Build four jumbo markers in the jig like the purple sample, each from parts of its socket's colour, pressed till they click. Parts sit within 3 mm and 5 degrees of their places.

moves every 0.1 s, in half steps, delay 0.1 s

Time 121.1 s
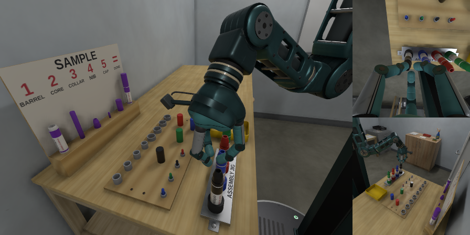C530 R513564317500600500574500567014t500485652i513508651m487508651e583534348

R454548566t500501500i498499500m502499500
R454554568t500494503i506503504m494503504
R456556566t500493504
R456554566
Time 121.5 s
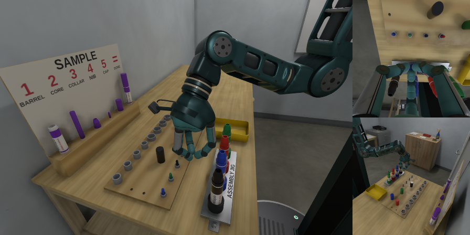C530 R503574332501600500574500567010t500486652i511506651m489506651e580533350

R457550562
R463548556
R473540539
R484530524
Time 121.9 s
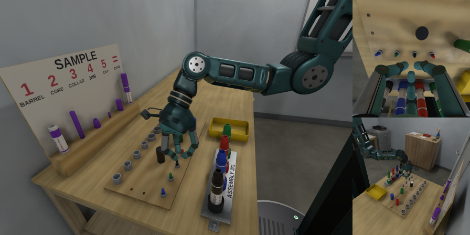C530 R495585344501600500574500567016t500484653i514508653m486508652e574532353

R493514511
R500504502
R502500500
hold
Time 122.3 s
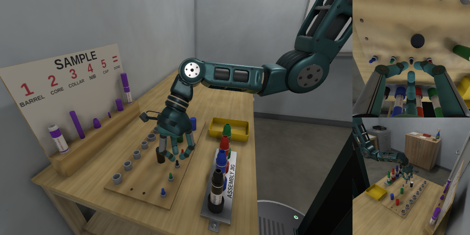C530 R493588346500600500574500567016t500484653i514508653m486508652e572532353

R500502500
R500514500
R500526500
R500528500
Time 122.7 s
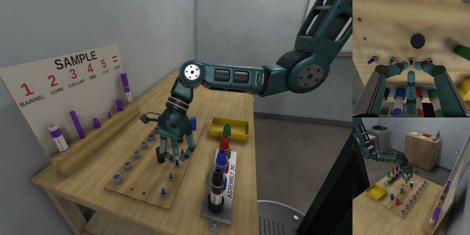C530 R493590346500600500574500567016t500484653i514508653m486508652e572532353

R500526500
R500516500
hold
hold
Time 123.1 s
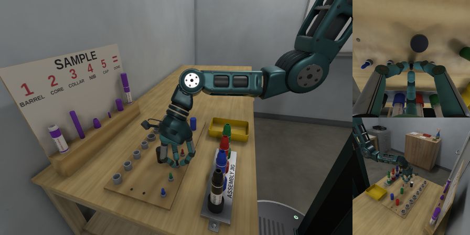C530 R493595346500600500574500567016t500484653i514508653m486508652e572532353

Rt500504500i497498500m502499500
Rt500506500i495497500m504497500
Rt500506500
Rt500506500i495497500m505497500
Rt500506500i495497500m505497500
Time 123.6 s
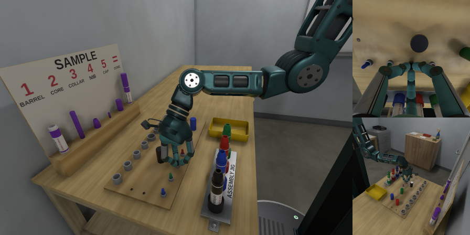C530 R493594346500600500574500567006t500490653i510506653m490506653e572532353

Rt500502499i497499499m502499499
Rt500509494i489493492m510494493
Rt500516490i480488485m519489486
R500498500t500520487i475486481m524486482
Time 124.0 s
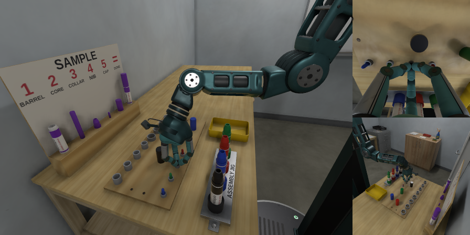C530 R493594346500600500574500567003t500491653i508505653m491505652e572532353

R500480498t500519488i476486482m523487483
R504458496
R514440481t500518489
R525430464
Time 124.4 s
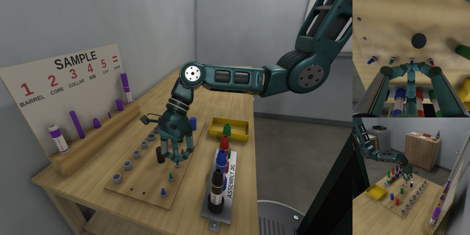C530 R494588346500600500574500567002t500492652i508505652m492505652e572532353

R533430449
R541434440
R544438434
R546440432
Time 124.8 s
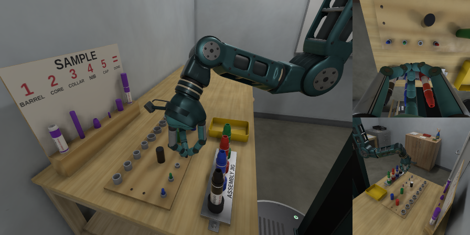C530 R502573334500600500574500567002t500492652i508505652m492505652e578533351

R546442432
R546446432
R543458438
R537472444
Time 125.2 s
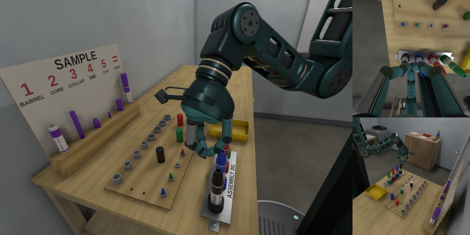C530 R513560318499600500574500567002t500492652i508505652m492505652e582533348

R527496461
R514514479
R505514491
hold
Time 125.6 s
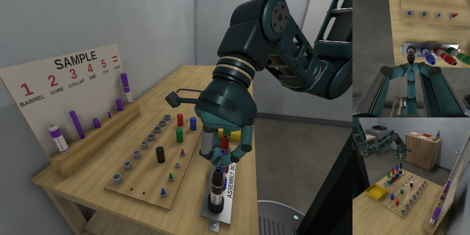C530 R517561312500600500574500567002t500492652i508505652m492505652e583534347

hold
hold
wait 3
R500504500
R500508500
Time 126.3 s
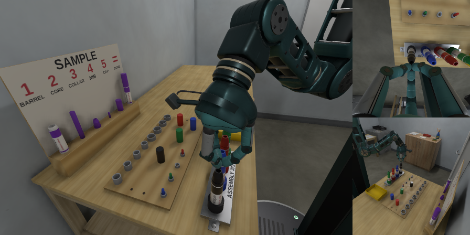C530 R517561312500600500574500567002t500492652i508505652m492505652e583534347

R500510502
R500514502
R500516500
R498516500
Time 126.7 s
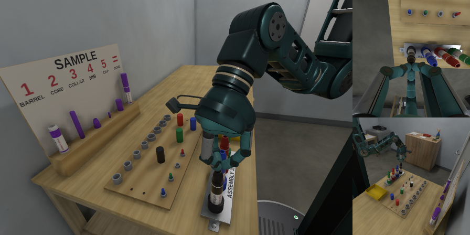C530 R517564312500600500574500567002t500492652i508505652m492505652e584534347

R500514500
R500512500
R502514500
R502518500
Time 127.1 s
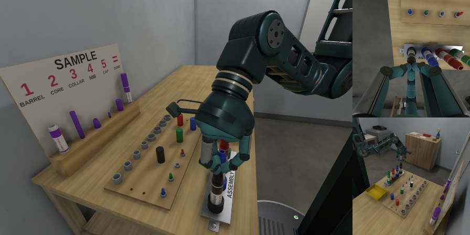C530 R516566312499600500574501567001t500492652i508505652m492505651e585534348

Rm522488485
hold
R502516500
hold
Rt500514492i482490488m517490489
R500510500t500505498i493496497m506496497
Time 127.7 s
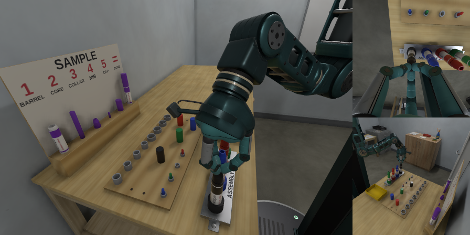C530 R516566312499600500574501567001t500492652i508505652m492505651e586534348

R500504500t500499500i501500500m499500500
R500504500t500499500
Rt500498500i501501500m499501500
Ri501501500m498501500
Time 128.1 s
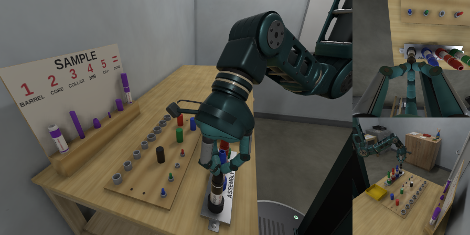C530 R516566312500600500574500567005t500490652i510506653m490506652e585534348

Rt500494500i505503500m495503500
Rt500492499i507504499m493504500
Rt500494500m495503501
Ri503502500
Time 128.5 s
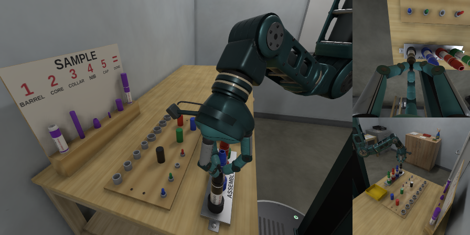C530 R517566312500600500574500567015t500484652i514508652m486508652e586534348

hold
R500496500t500502500i499499501m502499500
R500478500t500503499i498499499m504498498
R498458500t500509496i490494495m511493494
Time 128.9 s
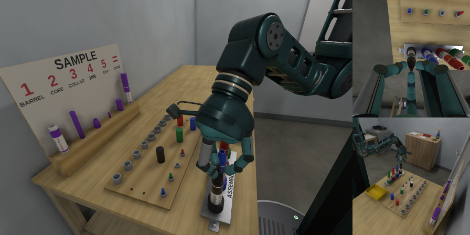C530 R517566312500600500574500567021t500482652i517510652m484509653e585534348

R492456503t500501499i498499499m502499499
R482466506t500505498i492495497m507496497
R459490512t500509496i488493493m511493493
R437516518t500511495i486492492m514492492
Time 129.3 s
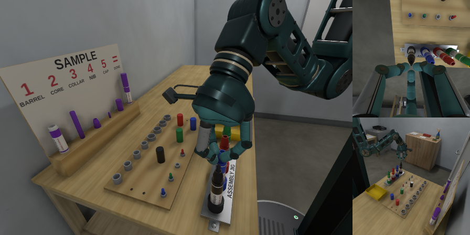C530 R515558312500600500574500567008t500487650i511506650m490506650e581533346

R422536521t500493503i507504504m492504504
R414548524t500492504
R414560524
R422570523
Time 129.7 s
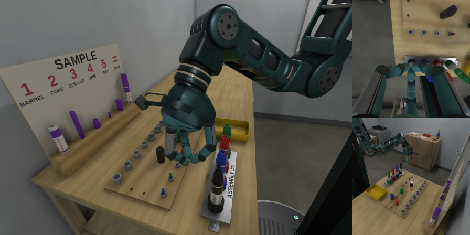C530 R499564317501600500574499567009t500486651i511506651m490506650e571531345

R439580518
R457582512
R476570506
R490552503
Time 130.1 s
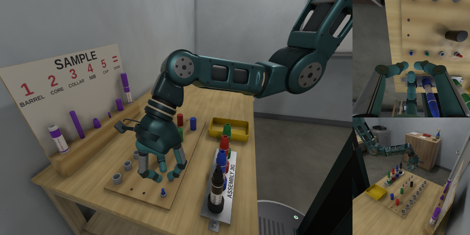C530 R485581321501600500574499567016t500484653i514508652m486508652e562528345

R498528500
hold
hold
hold
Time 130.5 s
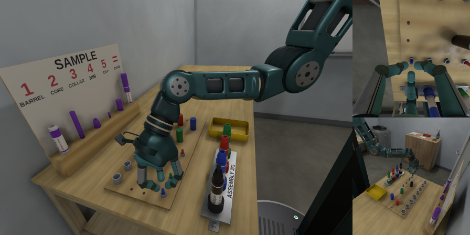C530 R484588321500600500574500567016t500484653i514508652m486508652e561528345

R500514500
R500528500
R500530500
R500526500
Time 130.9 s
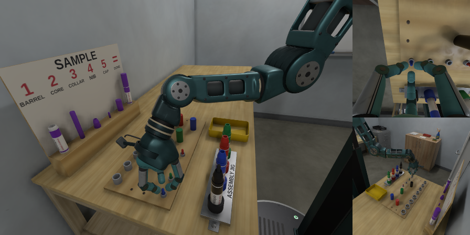C530 R484591321500600500574500567016t500484653i514508652m486508652e561528345

R500516500
hold
hold
Rt500503500i498499500m501499500
Rt500505500i496498500m503498500
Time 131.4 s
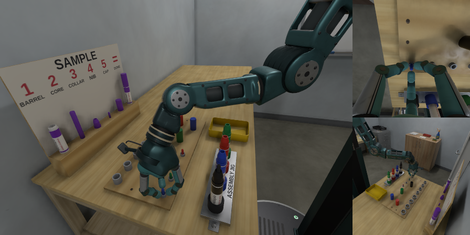C530 R484594321500600500574500567016t500484653i514508652m486508652e561527345

Rt500505500
Rt500505500i496498500m504498500
Rt500505500i496498500m504498500
Rt500503500i496498500
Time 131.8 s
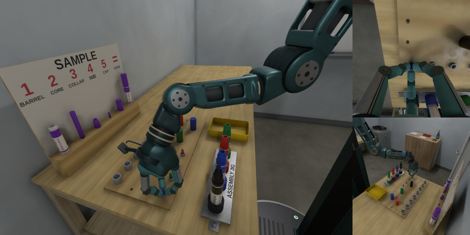C530 R484594321500600500574500567007t500489653i511506652m489506652e561527345

Rt500501499i499499499m501500500
Rt500508496i490494494m509495495
Rt500515491i482489487m517490488
Rt500520488i476486482m523487483
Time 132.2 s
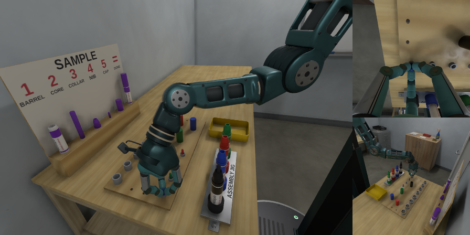C530 R484594321500600500574500567004t500491653i509505653m491505652e561527345

R500496500
R500480502t500516491i480488486m518489487
R506462501t500512493i483490489m514492490
R520444502
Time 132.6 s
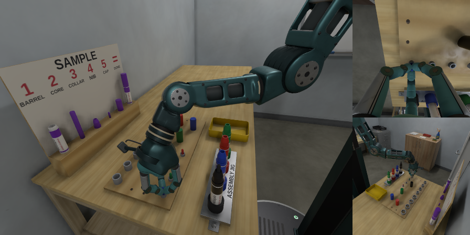C530 R484593321500600500574500567001t500492652i509505652m492505651e561528345

R539432505
R557430509t500513493i482489488m516491490
R567432510t500515491i480488486m518490488
R573436509t500517490i478487484m520489486
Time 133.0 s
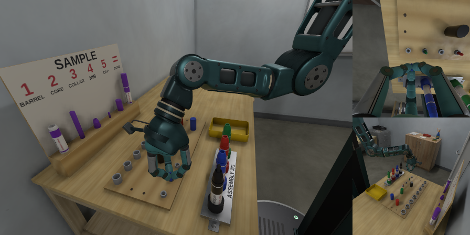C530 R491579322499600500574500567002t500492652i509505652m492505651e569531347

R577438511t500518489i477486483m521488485
R579440511
R577446511
R571458510
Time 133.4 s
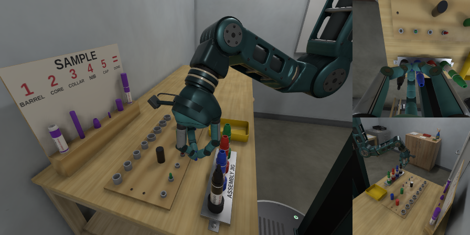C530 R508565324499600500574501567001t500493652i509505652m492505651e581533349

R561474509
R543496506
R522512504t500515491i479488485m518490488
R508512501t500512493i483490488m515492491
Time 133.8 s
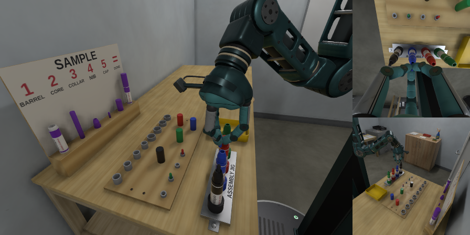C530 R521559326500600500574500567001t500493652i509505652m492505651e590534351

R502506500m515492491
Ri483490489m515492491
Rm515492491
hold
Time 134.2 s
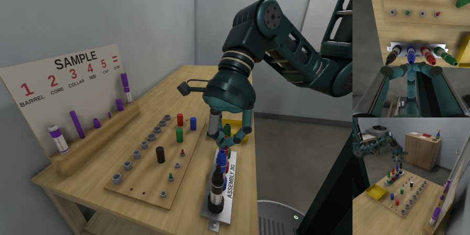C530 R522561326500600500574500567002t500492652i509505652m492505651e592534351

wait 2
R498504500
R498508498
R500512498
R500514500
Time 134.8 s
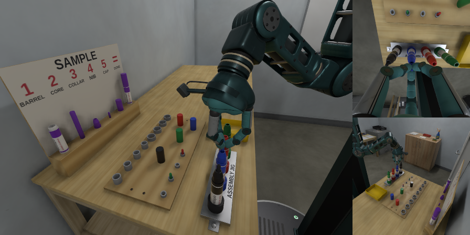C530 R522562326500600500574500567002t500492652i509505652m492505651e592535351

R500516500
R500516500
R500514500
R502512500m515493490
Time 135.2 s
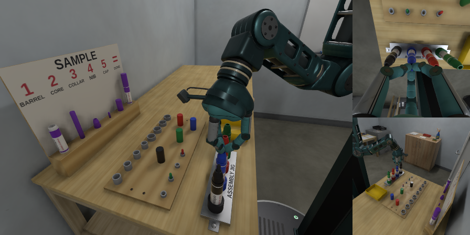C530 R522565326500600500574500567002t500492652i509505652m492505651e593535352

R502514500t500514493i480489487m518491489
R502518500t500515491i478487484m519490487
R502518502t500517490i476486482m521489485
Rm521489486
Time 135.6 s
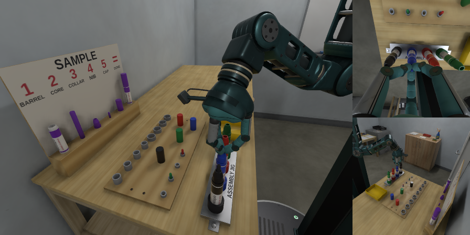C530 R522566326499600500574501567001t500493652i509505652m492505651e594534352

Ri477487483m521490486
Rm521490486
R502514500t500513493i482489488m516492490
R502508500t500504498i493496497m506497497
R502504500t500499500i500500501m499500500
R500504500t500499500i501500500
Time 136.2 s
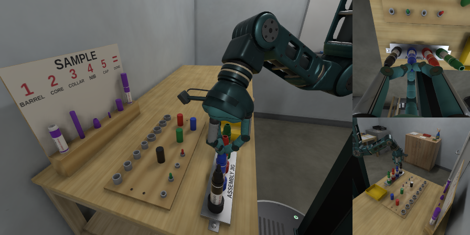C530 R522566326499600500574501567002t500492652i509505652m492505651e594535352

Rt500499500i501501500m499501500
Rt500498500i501501499m498501500
Rt500493500i504503499m495503500
Rt500491500i506504500m493504501
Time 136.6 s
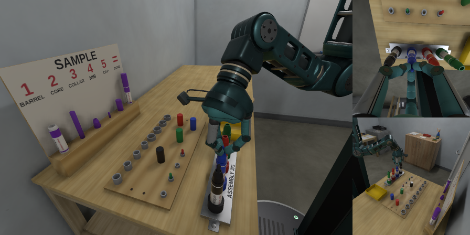C530 R522566326500600500574500567007t500490652i511507652m490506651e594535352

Rm495503501
Ri502501501
hold
R500496500t500502500i498499500m501499500
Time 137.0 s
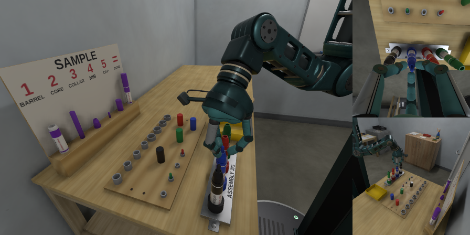C530 R522566326500600500574500567021t500481652i517510652m484509652e594535352

R502480500t500502499i497498498m502499499
R500462502t500508496i490494494m510494495
R498458504t500501500i499499500m501500500
R493464509t500505498i493496497m507496497
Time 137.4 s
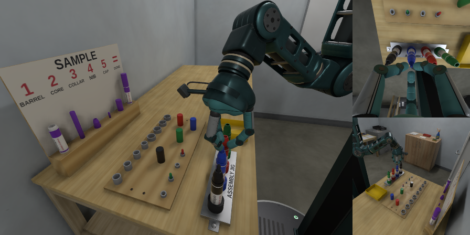C530 R522561326500600500574500567009t500486650i511506649m489506649e592535351

R484488522t500510496i487493493m512493493
R473512535t500498502i503502502m497502502
R464534547t500499501i500500501m500500501
R459550558t500493503i507504504m493504504
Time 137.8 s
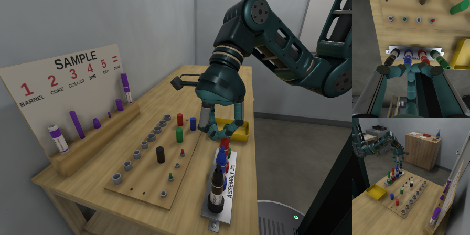C530 R518560332500600500574500567004t500489650i508505649m491505649e588534351

R455558562
R453560562
R453562562t500499501
R455562562
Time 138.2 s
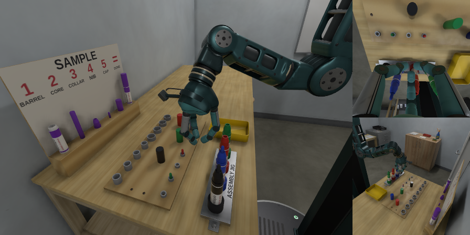C530 R508573345501600500574500567015t500484652i513508652m487508652e584534352

R459558558
R462552550
R473542535
R486530521
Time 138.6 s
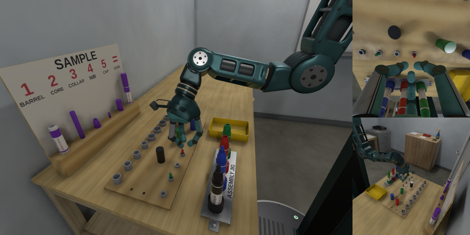C530 R499585357501600500574500567015t500484653i513508652m486508652e577533355

R495516511
hold
hold
hold
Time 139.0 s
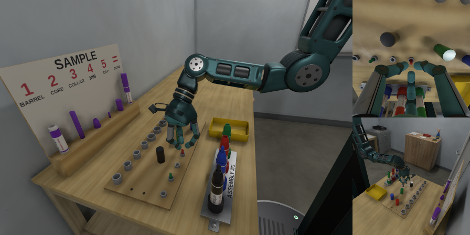C530 R498588359500600500574500567015t500484653i513508652m486508652e575532356

R498514498
R498526498
R500530500
R500526500
